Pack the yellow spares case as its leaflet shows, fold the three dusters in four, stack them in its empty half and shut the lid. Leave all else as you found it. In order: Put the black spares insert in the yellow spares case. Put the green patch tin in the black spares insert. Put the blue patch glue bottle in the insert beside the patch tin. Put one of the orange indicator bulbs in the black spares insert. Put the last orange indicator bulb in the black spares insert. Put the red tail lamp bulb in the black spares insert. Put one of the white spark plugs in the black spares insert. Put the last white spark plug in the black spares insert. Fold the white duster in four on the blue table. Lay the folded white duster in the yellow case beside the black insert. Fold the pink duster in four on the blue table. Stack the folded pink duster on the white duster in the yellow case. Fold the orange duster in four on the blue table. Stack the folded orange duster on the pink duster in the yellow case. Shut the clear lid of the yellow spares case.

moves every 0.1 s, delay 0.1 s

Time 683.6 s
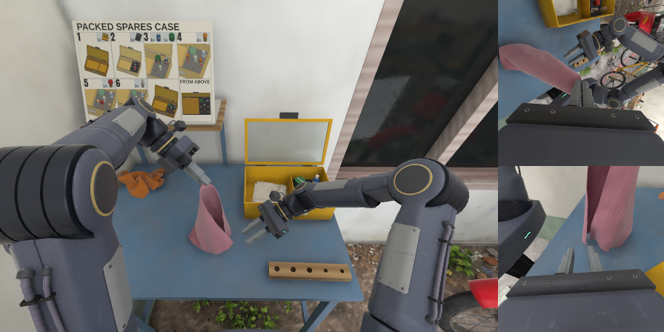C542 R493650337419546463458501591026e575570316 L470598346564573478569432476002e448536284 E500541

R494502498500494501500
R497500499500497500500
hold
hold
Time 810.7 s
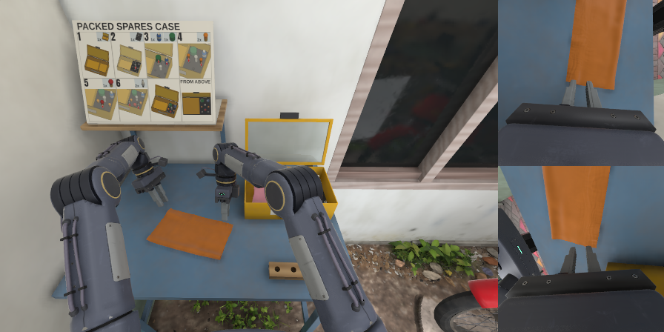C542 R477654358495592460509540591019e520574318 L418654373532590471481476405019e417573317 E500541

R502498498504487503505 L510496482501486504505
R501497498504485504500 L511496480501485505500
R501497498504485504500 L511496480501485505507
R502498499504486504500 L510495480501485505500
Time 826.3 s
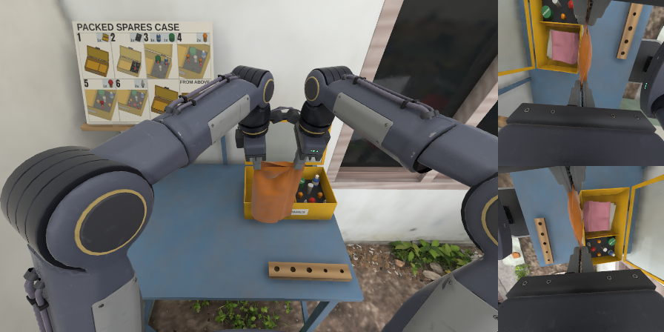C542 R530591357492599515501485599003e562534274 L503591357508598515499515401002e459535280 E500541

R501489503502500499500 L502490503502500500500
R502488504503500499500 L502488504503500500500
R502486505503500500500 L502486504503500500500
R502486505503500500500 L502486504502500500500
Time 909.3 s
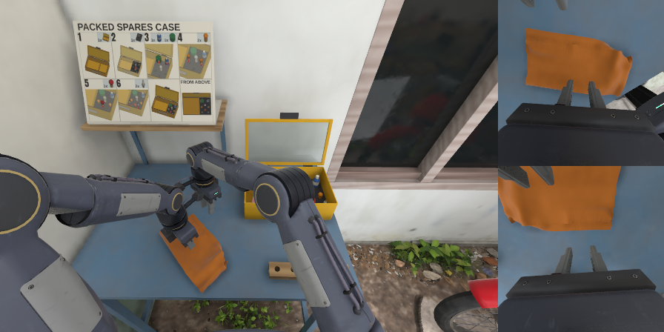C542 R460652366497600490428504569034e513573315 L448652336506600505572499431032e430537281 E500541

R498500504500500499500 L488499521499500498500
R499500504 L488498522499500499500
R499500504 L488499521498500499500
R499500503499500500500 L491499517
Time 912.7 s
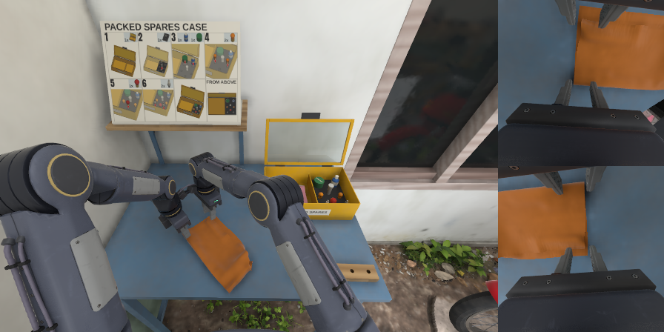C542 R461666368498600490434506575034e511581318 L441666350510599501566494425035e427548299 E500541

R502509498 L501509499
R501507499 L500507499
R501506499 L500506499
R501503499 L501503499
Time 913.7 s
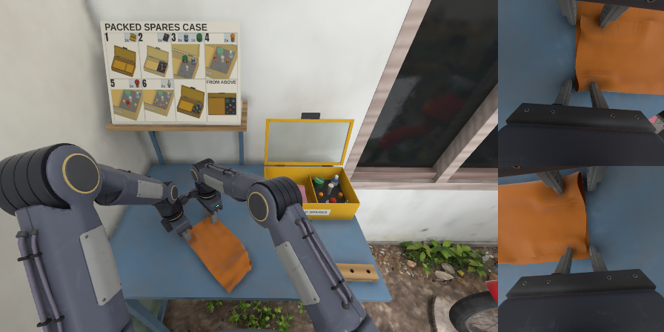C542 R461670368498600490434506575034e511582319 L441670350509600501566495425035e428549302 E500541

R503501496500500500490 L504501496500500499484
R504501496500500500490 L505501495
R504500496500500500490 L505500495499500499490
R505500495499500500490 L505500494499500500490
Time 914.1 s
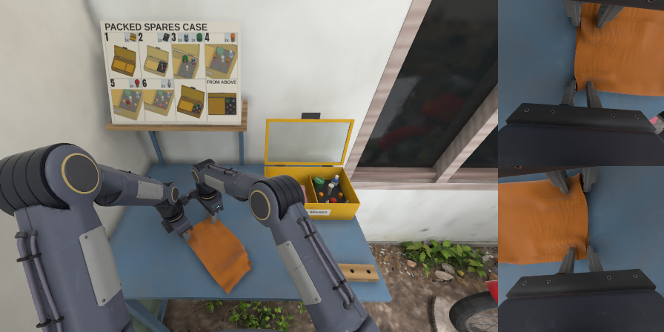C542 R462670367498600491434505575023e512580318 L442670349510600502566495425013e428549301 E500541

R505501494499500500491 L504500495500500500495
R504500496500500500493 L503500496500500500495
R502500498500500500493
R501501499500500500495
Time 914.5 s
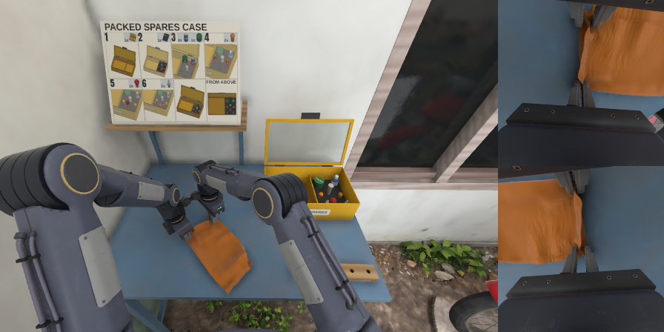C542 R463669365497599490434506575005e513579318 L443670348510600501566495425003e428549301 E500541

hold
R501500499
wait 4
R502495498500501499500 L501495498
R502490497 L502490497
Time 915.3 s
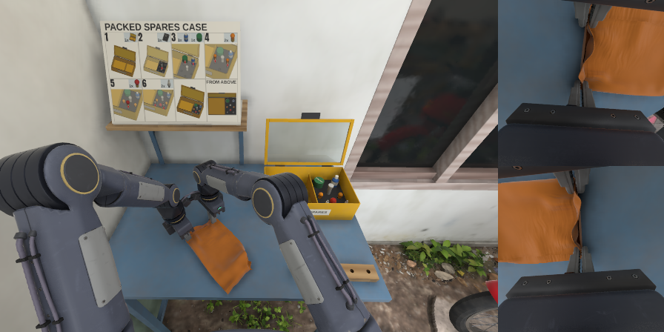C542 R463669365498599490434506575003e513579318 L443669348510600501566494425003e428548300 E500541

R502486497 L502487497500501500500
R502486497 L502486497
R503486497501501500500 L503486497
R503485497 L503486496
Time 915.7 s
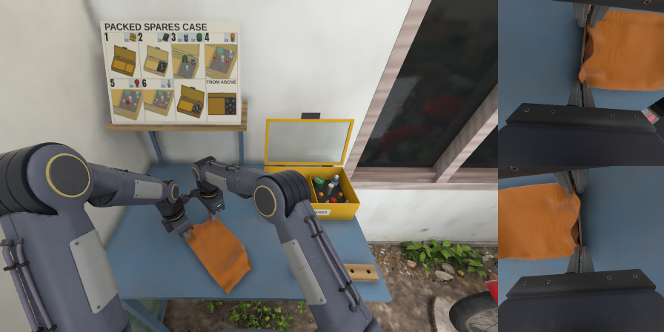C542 R464663364498600490435506576003e514575316 L444663347510599501565494424003e428545296 E500541

R503485497501500501500 L503486496500500501500
R503486496 L503486496
R504486496 L504486496
R504487496 L503487496501500501500
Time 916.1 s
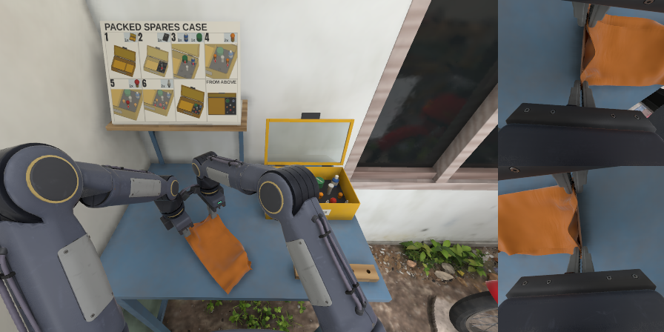C542 R465657363497600491435505576003e516570314 L445658345509600501565495424003e428542291 E500541

R503489497 L503489497
R502493498 L502492498
R502497499
R501498499501500501500
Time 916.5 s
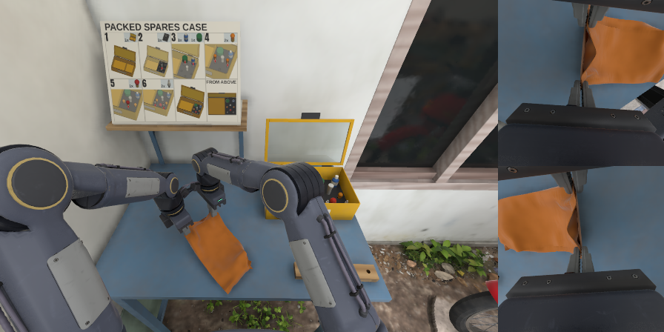C542 R465654362497600491435505576003e517568314 L445654345509600502565496424003e428541289 E500541

R501499499
R501499499500500500500
hold
R501500499
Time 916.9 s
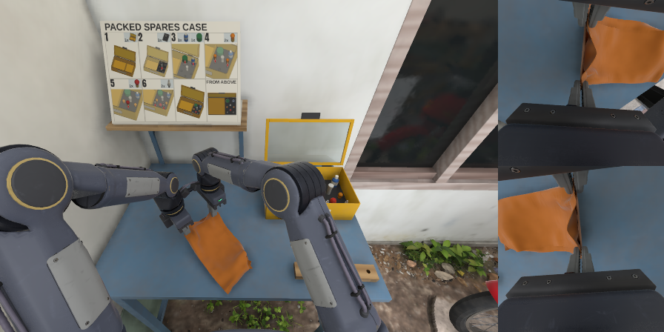C542 R465654362497600492435504576003e518568313 L445654345509600502565496424003e428541289 E500541

R502499498 L501498499
R503495497 L503494497
R504489496501500500500 L504489496
R505483494501501501500 L505484494501501501500
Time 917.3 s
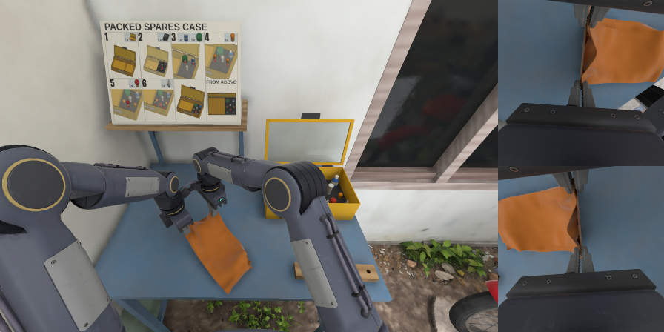C542 R466652361497600492435504576003e519566312 L446652344509600502565496424003e428540287 E500541

R507479492501501501500 L506480492
R508477491501501501500 L508477491501501501500
R508477491501500501500 L508477492501501501500
R507477491501500501500 L507477492501500501500
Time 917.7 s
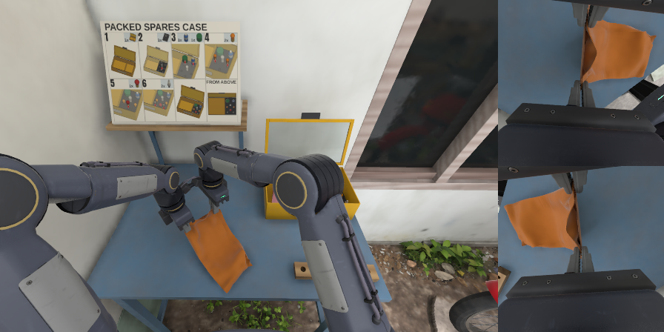C542 R469643358495600494436502577003e524558308 L449643341507600503564498423003e428536279 E500541

R507477491501501501500 L507477492501500501500
R507477491501501501500 L507477492501501501500
R508477491501501501500 L507477492501501501500
R508477491 L507478492501501501500
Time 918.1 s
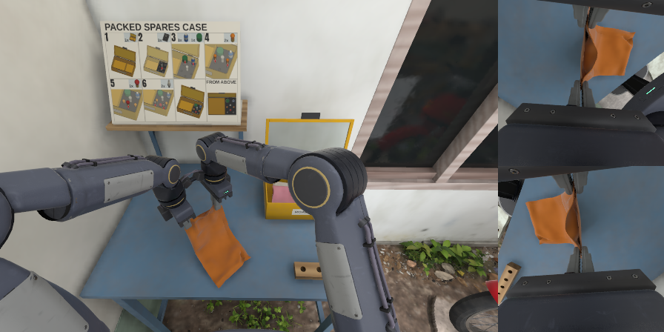C542 R472633355494600495437499578003e528552303 L452633338506600505563500423003e426534271 E500541

R507477491501501501500 L507477492501501501500
R506478492502502501500 L506477493501502501500
R506477493 L505477495502502501500
R506477493501503500500 L504477496502503501500
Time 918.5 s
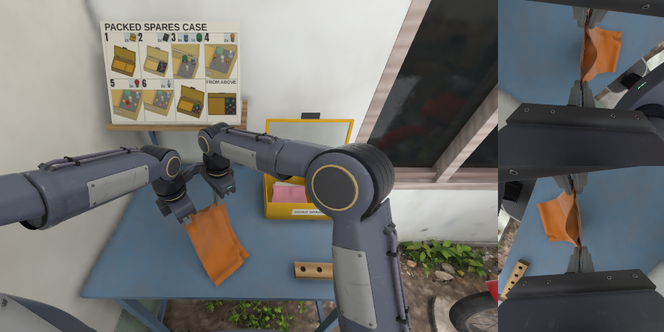C542 R474623351492600498439497579003e533546298 L454623335505600507562503421003e424533264 E500541

R506477493501504501500 L504477495501503501500
R506477492501503501500 L504478495501503501500
R506476493501503501500 L505477495501503501500
R506477493501503501500e505491487 L504477495501503501500
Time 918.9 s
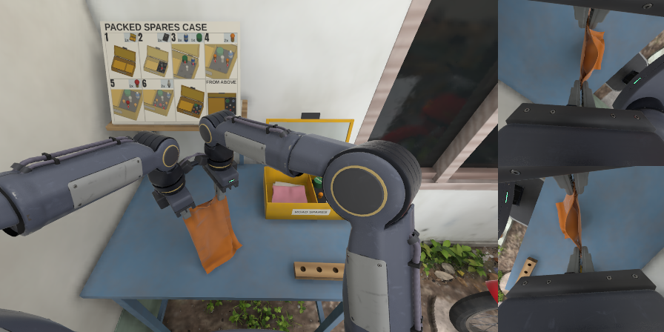C542 R477613349491600500443495582003e537542293 L455613334504600509558505418003e423533260 E500541

R506477493502503501500 L504476495501503501500
R506477492502503501500 L504477495501504501500
R508478493501503501500 L506479496501504501500
R513483497501505500500 L511483501501505501500
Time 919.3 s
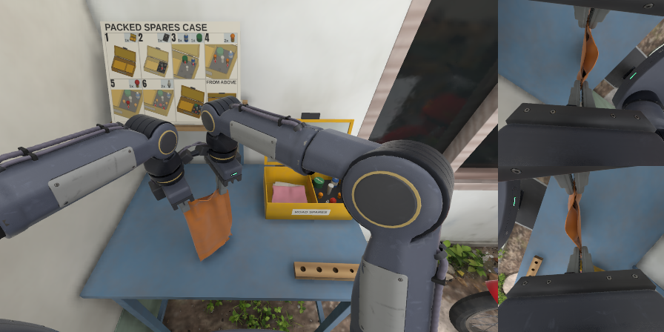C542 R479603346489599502447492584003e540539288 L457603332503599510553507416003e421533257 E500541

R519489500501508500500 L517489506501507501500
R522492501501509501500 L519492508501508501500
R523492501501508501500 L520492508501509500500
R522491500501508500500 L519492508501509500500
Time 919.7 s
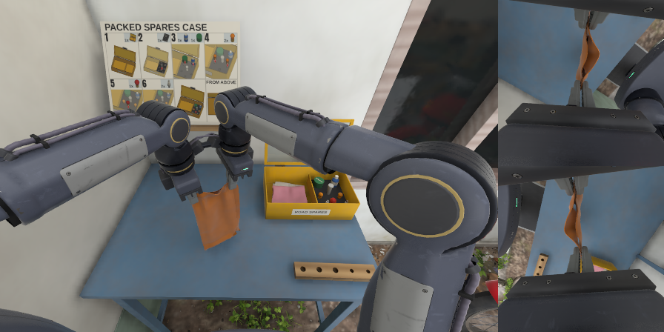C542 R488599346489599505458490590003e545536284 L465599335503599511542509410003e424533261 E500541

R521492500501508500500 L518493508501508500500
R522492501501509500500 L519492508502508500500
R522492501501509500500 L519492508502508500500
R522492501501508500500 L519492508501508500500
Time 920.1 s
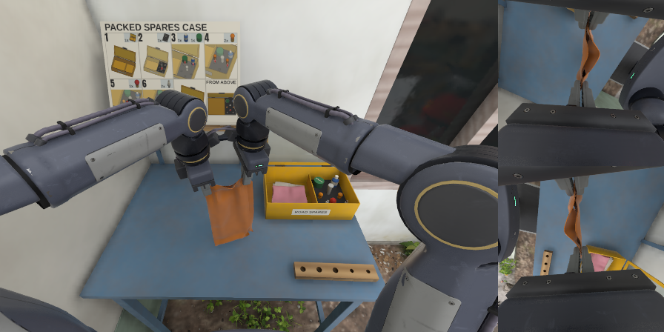C542 R497596347490599508470489595003e551535279 L473596339504599513531511406003e428533266 E500541

R521492501501508500500 L518493508501508501500
R520494502501507500500 L518495507501507501500
R519497502501505500500 L518497507501506500500
R517498502500504500500 L517498507501504499500
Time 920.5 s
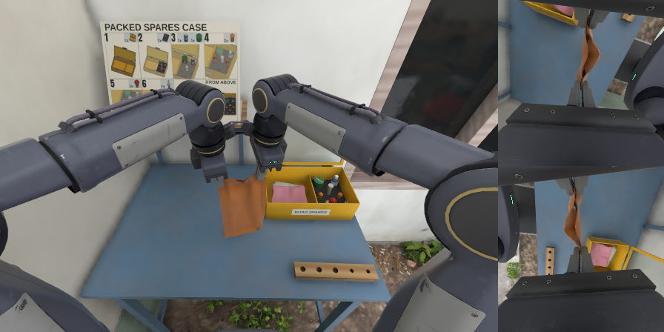C542 R506594348490599511480488597003e555534276 L481594343505599513521512403003e432533272 E500541

R517498503500504500500 L517498507501504500500
R518497503501504500500 L516498507501505500500
R518498503501505500500 L517498507501505500500
R517498503501505500500 L517497506501504500500e514502509
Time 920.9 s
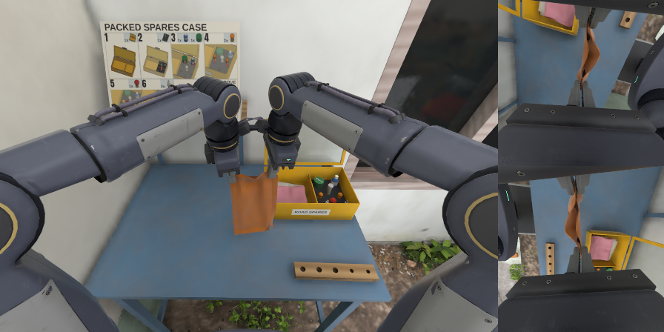C542 R514593350491599512486487598003e558533275 L488593347506599514514513402003e437534277 E500541

R517498503501504500500 L516498507501504500500
R517498502500504500500 L516498507501504500500
R516498503500504500500 L516498507501504500500
R517497503501504500500 L517498507501505500500
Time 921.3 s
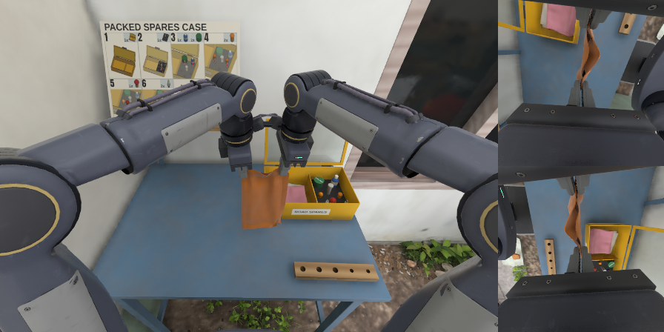C542 R521592352491599513493486599003e560533273 L496592350507599514508514401003e443535281 E500541

R517497502501505500500 L517498506500505500500
R517498502501505500500 L517498506500504499500
R516498503501504500500 L516498507501504499500
R513498502500503500500 L512498505501503500500
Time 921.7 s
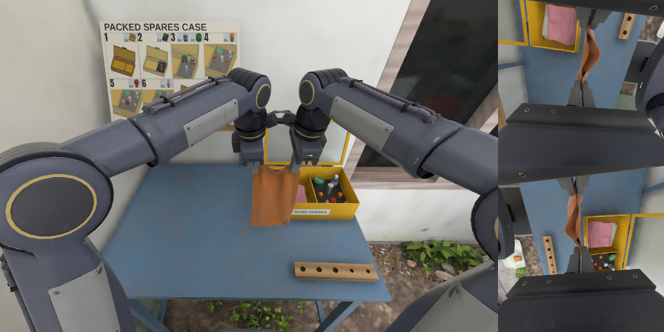C542 R529591353492599515499485599003e563533271 L503592354508599514501514401003e448537285 E500541

R509498501500502500500 L508498502501502500500
hold
R500499499
L499500499
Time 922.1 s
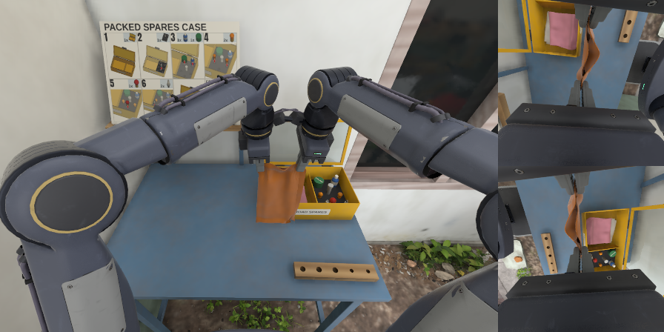C542 R531591354492599515501485599003e563533271 L505591354508599515499515401003e449537286 E500541

hold
hold
hold
L499499499
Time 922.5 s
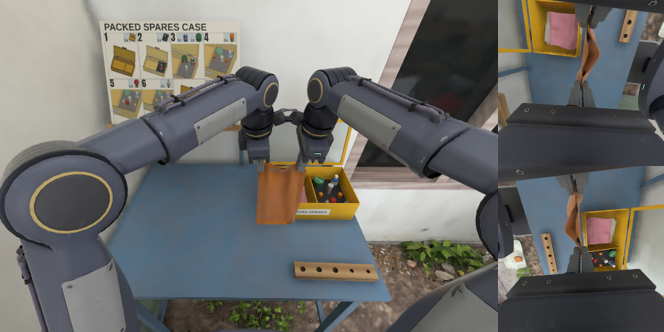C542 R531591354492599515501485599003e563533271 L505592354508599515499515401003e449537286 E500541

L498499499
R499499499
hold
hold
hold
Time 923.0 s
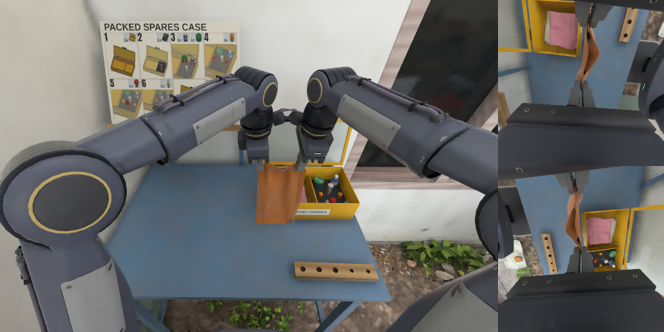C542 R531591354492599515501485599003e563533271 L505592355508599515499515401003e449537286 E500541

hold
hold
hold
hold
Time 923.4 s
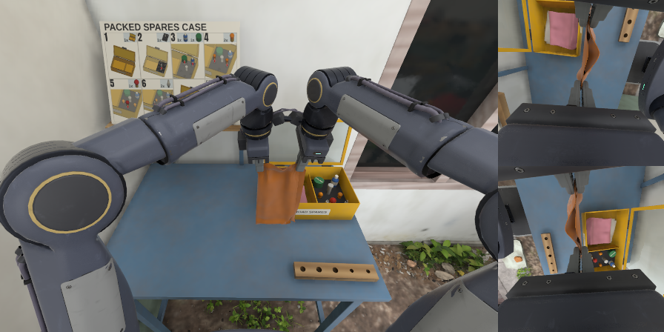C542 R531591354492599515501485599003e563533271 L505591355508599515499515401003e449537286 E500541

hold
B500493500
B500478500
B500464500
B500458500
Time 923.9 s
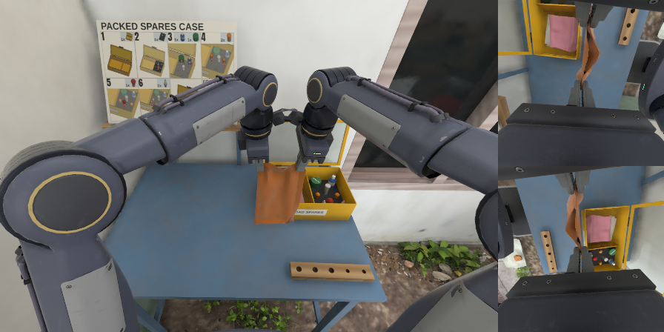C542 R532591354493599515501485599003e564533271 L505591355509598515499515401003e450537286 E500541

R502500498 B500461500
B500474500
R496499499 L496500499500500500500
hold
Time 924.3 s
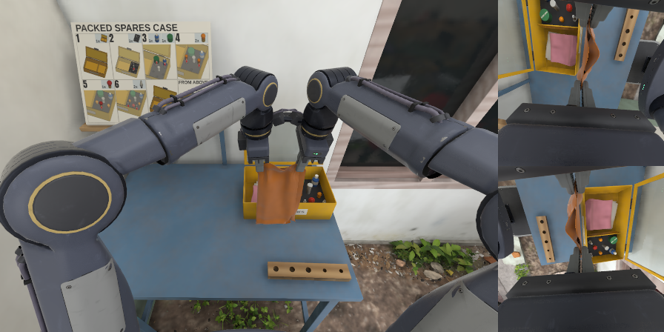C542 R530591354492599515501485599003e561533271 L504592354508599515499515401003e447537286 E500541

L496499499
hold
hold
hold
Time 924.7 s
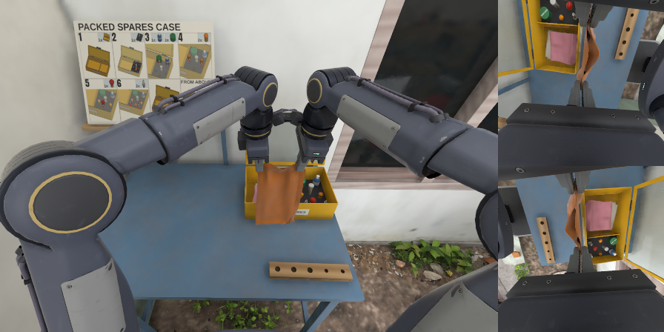C542 R531591354492599515501485599003e563533271 L505592354508599515499515401003e449537286 E500541

hold
hold
hold
hold
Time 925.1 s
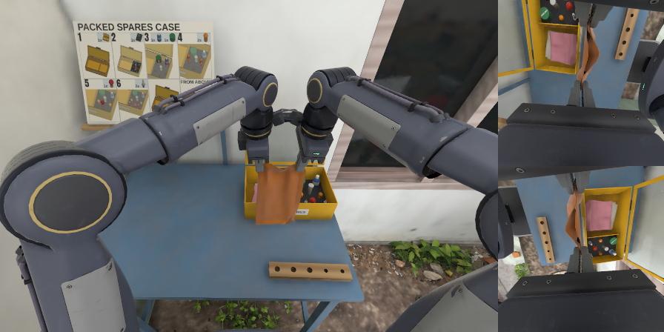C542 R531591354492599515501485599003e563533271 L505592354508599515499515401003e449537286 E500541

hold
R499496501 L499496500
R499493503501500500500 L499493502501500500500
R498489505502500500500 L498489505502500500500
R498487506503500500500 L498486507503500500500
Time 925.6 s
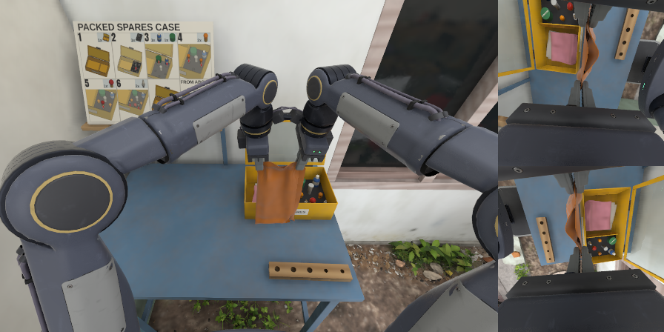C542 R531589355492598516501484599003e562533272 L505590355508598516499516401003e449537287 E500541

R498486507503500500500 L498485507503500500500
R498486507503500500500 L498485507503500500500
R497485508503500500500 L497485507503500500500
R497486508503500500500 L497486508503500500500
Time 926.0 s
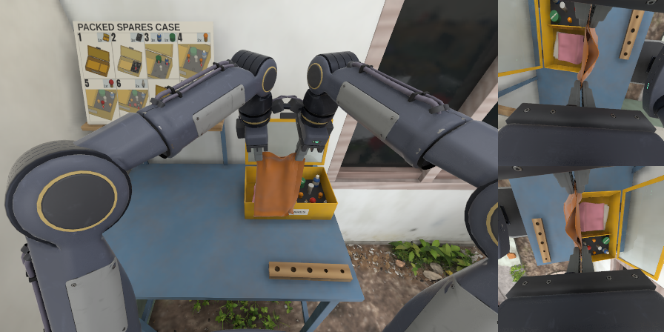C542 R530583359492598520501480598003e561534274 L504583359508598520499520402003e450538287 E500541

R499489511503500500500 L498489511503500500500
R500493514503500500500 L499493514503500500500
R500495516503500500500 L500495516503500500500
R500495515 L500495515503500500500
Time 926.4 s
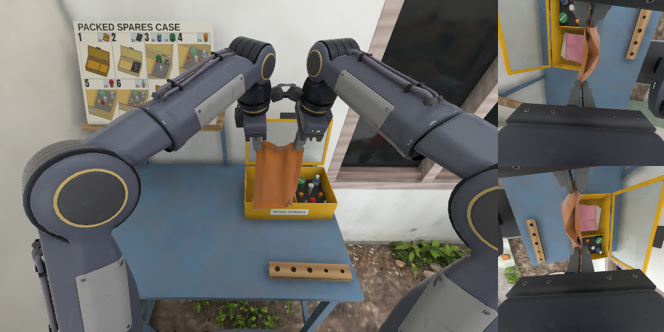C542 R530579364492597524501476597003e559535277 L503579365508597524499524403003e453539290 E500541

R500495515503501500500 L500495515503500500500
R500495515 L500495515
R500498513502500499500 L500498512502500500500
R499501511 L499501511
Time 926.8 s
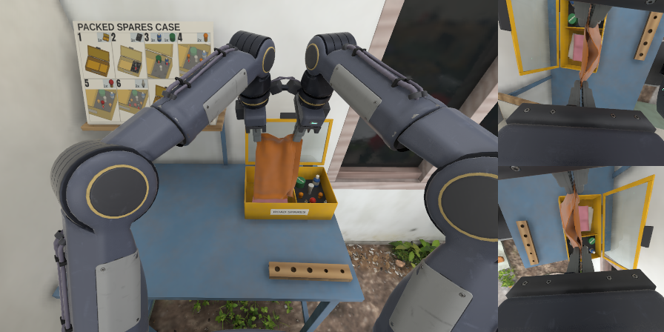C542 R530578371492596527502473596003e557536282 L504577372508596527499527404003e456542294 E500541

R499502509 L499502509
R500502509 L499502509
R500503509 L500503509
R500503508 L500503508
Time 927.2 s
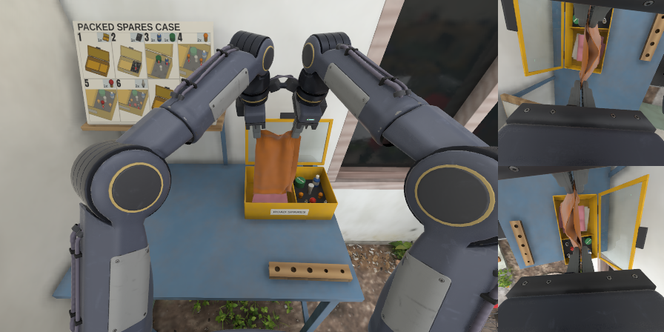C542 R530579376493596528501472596003e555538286 L503579377508596528499528404003e458545297 E500541

R499505505500500500500 L500505505
R499507501 L499508501499500500500
R500509499499500500500 L499510499
R500510499 L500509499
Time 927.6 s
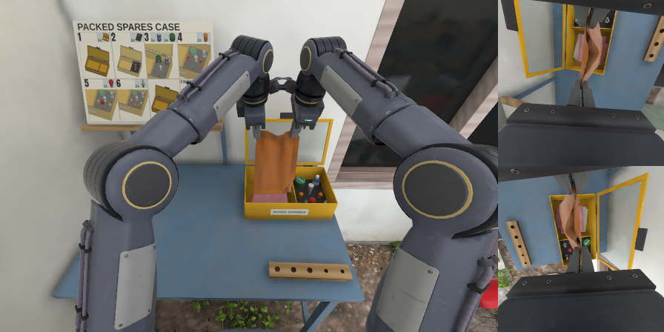C542 R530582378493596527501473596003e555539288 L503582379508596527499527404003e458546299 E500541

R500510499499500500500 L500509499499501500500
R500509499 L499510499
R499510500499500500500 L500510500499500500500
R499510499 L500509500
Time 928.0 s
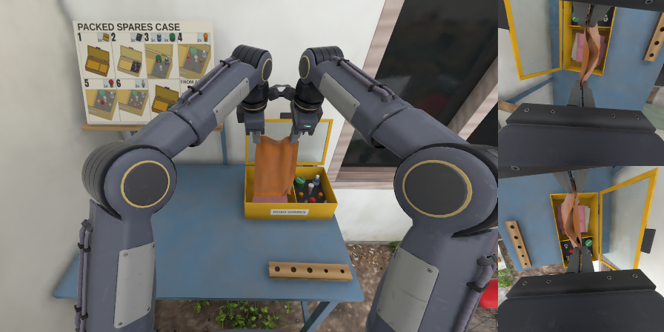C542 R530587379493596526501474597003e555539288 L504587379508596525498525403003e457546299 E500541

R500508499499500500500 L499509499499500500500
R500507498 L499508498
R499508498499500500500 L500507498499500500500
R499508498499500500500 L499507498
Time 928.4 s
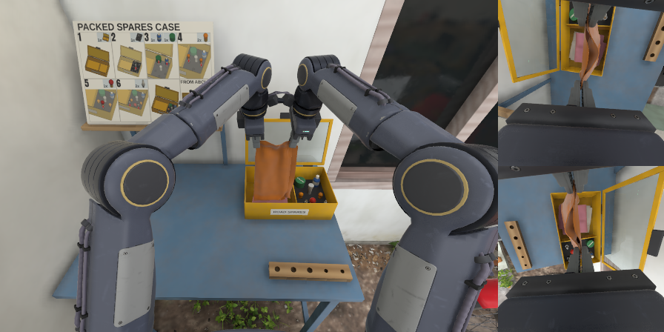C542 R530591378493597524501476597003e555539289 L504591379508597524499524403003e457546300 E500541

R500508498499500500500 L499508498499500500500
R500507498499500500500 L499508498499500500500
R500505499499500500500 L500506498499500500500
R499503499 L500503498
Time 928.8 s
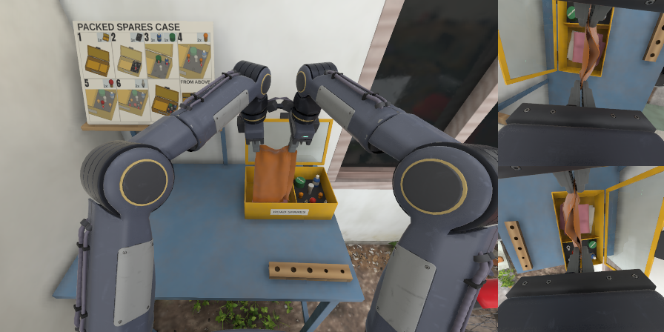C542 R530594378493597522501478597003e556540289 L504595379508597522499522403003e456546300 E500541

R499501499
hold
hold
hold
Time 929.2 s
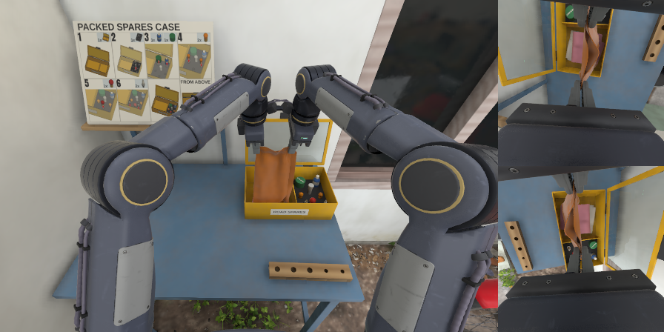C542 R530595378493597522501478598003e555540289 L504595378508597522499522402003e456546300 E500541

hold
hold
R500502499 L500502499
R500505499 L500505500
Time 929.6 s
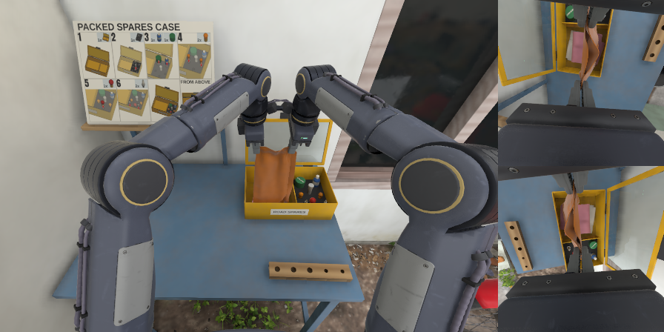C542 R530596378493597522501478598003e556540290 L504595379508597522499522402003e456546300 E500541

R500506499 L499507500
R500506500 L499507500
R499506503 L499506503
R499507506501500500500 L499506506501500500500
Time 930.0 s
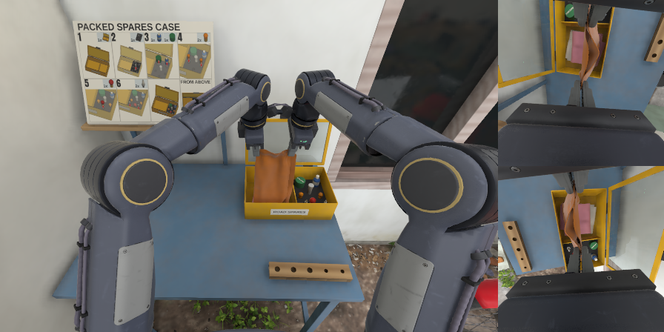C542 R530599379493597522501478598003e555540291 L504599380508597522499522402003e456547301 E500541

R500507507502500500500 L499507507502500500500
R500506507502500500500 L500507507502500500500
R500506508502500500500 L500507507502500499500
R500507508502500500500 L500507508502500499500
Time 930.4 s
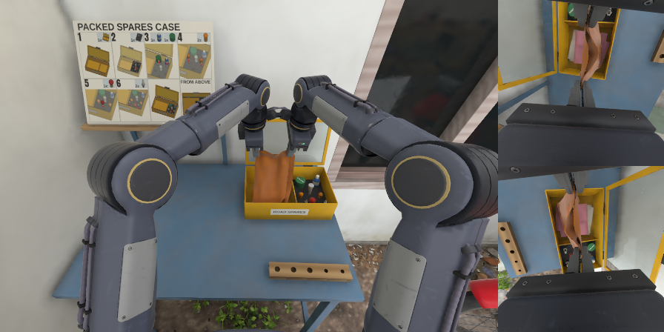C542 R530602383493597524501476597003e555541293 L504602383508597525499525403003e456548303 E500541

R500508508502500500500 L500507508502500500500
R500508508502500500500 L499508509502500500500
R500508509502500500500 L499509509502500500500
R499509509502500500500 L499509509
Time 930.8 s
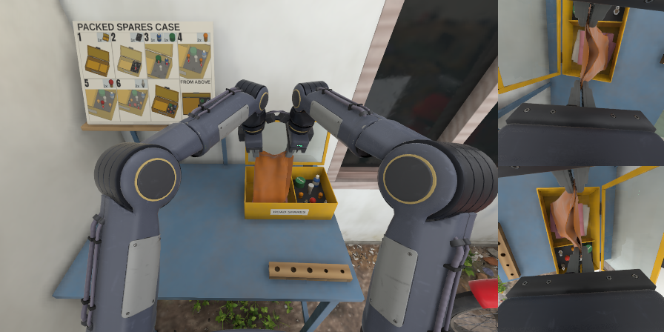C542 R530606387493596527501473596003e554543295 L504606387509596527499527404003e457550305 E500541

R500509509502500500500 L500509509502500500500
R500509509 L500509509502500500500
R500509509502500500500 L499509509502500500500
R500508509 L499508510
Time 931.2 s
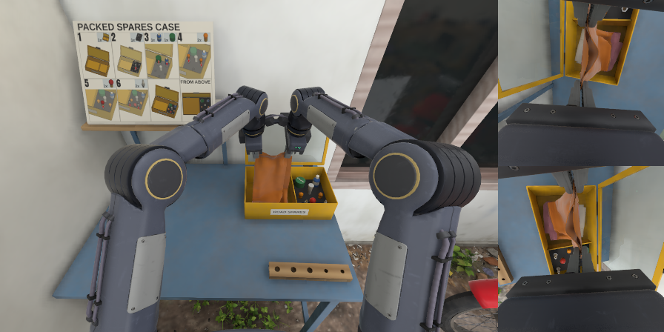C542 R530610392492595529501471596003e554545298 L504611392508595529499529404003e458553307 E500541

R499508509502500500500 L500508509502500500500
R499509510 L500509509
R500509509501500500500 L499508508502500500500
R500508508502500500500 L500508508
